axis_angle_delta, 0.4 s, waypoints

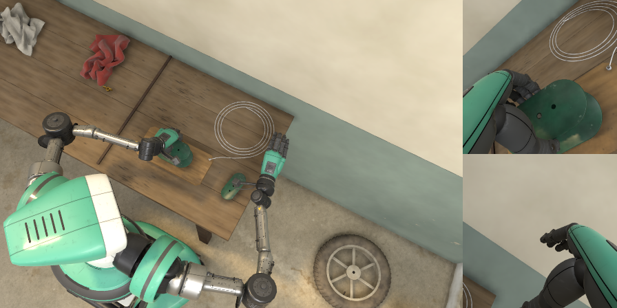R 620 -308 221, 75 15 -64, 63 12 77, 96, tips 15 -12 123, 21 105 124, 5 107 125, -13 106 122, -28 104 102. L 454 33 163, 0 -3 -100, -100 -1 0, 65, tips 16 -6 124, 21 -87 125, 4 -85 125, -13 -88 122, -28 -85 109. Base. Camera 3 -422 1776, 31 14 -94, 49 -87 3

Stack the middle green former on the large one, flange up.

right position: 0.0 0.0 0.0; gripper: 9.6; thumb: 0.0 0.0 0.0; index: 0.0 0.0 0.0; middle: 0.0 0.0 0.0; ring: 0.0 0.0 0.0; little: 0.1 0.0 0.0
left position: 0.0 0.0 -3.0; gripper: 5.0; thumb: 0.0 -1.6 -0.1; index: 0.0 0.7 0.0; middle: 0.0 0.4 0.0; ring: 0.0 0.2 0.0; little: 0.0 0.1 0.0
base: 0.0 0.0 0.0
